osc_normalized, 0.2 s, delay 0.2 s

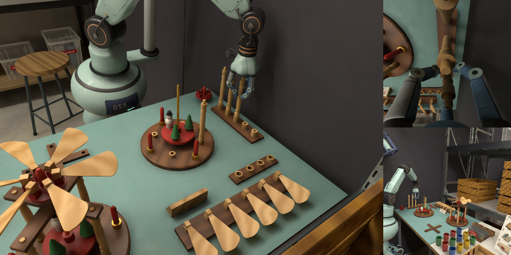R 416 319 936, 0 0 -100, 49 87 0, 13, tips 0 -14 147, 13 7 148, -13 8 147. Base. Camera 1016 -296 1432, -65 44 -62, 54 84 4

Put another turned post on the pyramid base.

[-0.025, -0.070, 0.199, 0.000, 0.000, 0.000, 1.00, 0.000, 0.000, 0.000, 0.000, 0.000, 0.000, 0.000, 0.000, 0.000, 0.000, 0.000, 0.000]
